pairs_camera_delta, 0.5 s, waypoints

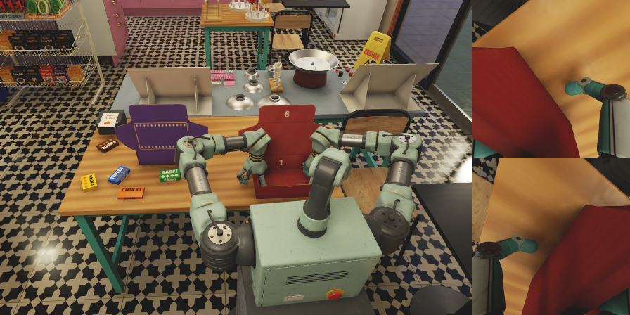R 335 101 1349, 2 74 68, -100 7 -4, 47, tips 0 -31 132, 27 16 133, -27 16 133. L 73 111 1335, -5 74 67, -100 1 -8, 47, tips 0 31 133, 28 -17 133, -27 -17 133. Base. Camera 985, 1 -74 -67

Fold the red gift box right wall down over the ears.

R: position x=+0 y=+1 z=-1 rotation rx=-0.3 ry=+0.5 rz=+0.1 grip=-1 thumb thumb_x=+0 thumb_y=+0 thumb_z=+0 index index_x=+4 index_y=-11 index_z=-2 middle middle_x=-3 middle_y=-11 middle_z=-1 | L: position x=+5 y=+1 z=+0 rotation rx=+0.0 ry=-0.2 rz=-0.3 grip=-3 thumb thumb_x=+0 thumb_y=+0 thumb_z=+0 index index_x=+2 index_y=+12 index_z=-2 middle middle_x=-2 middle_y=+11 middle_z=-1 | base forward=+0 left=+0 turn_left=+0.0
